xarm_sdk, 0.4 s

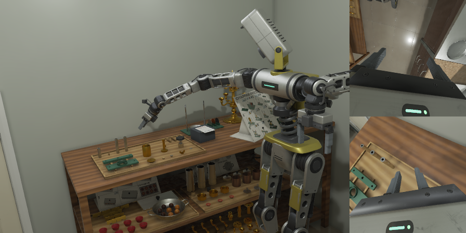R 552 -653 144, 47 -47 -75, -71 -70 0, 36. L 284 443 300, 0 0 -100, 0 100 0, 110. Base. Camera 1166 1278 774, -38 -88 -28, -90 42 -9
right.set_servo_cartesian([552.5, -653.3, 144.2, -179.8, -41.5, -45.4])
right.set_gripper_position(280)
left.set_servo_cartesian([283.5, 442.5, 299.7, 180.0, 0.2, 180.0])
left.set_gripper_position(850)
base.move(0.0, 0.0, 0.0)

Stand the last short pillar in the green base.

right.set_servo_cartesian([554.7, -653.1, 142.4, -180.0, -41.3, -45.2])
left.set_servo_cartesian([286.1, 442.5, 298.8, 180.0, 0.0, 180.0])
base.move(88.0, 0.0, 0.0)
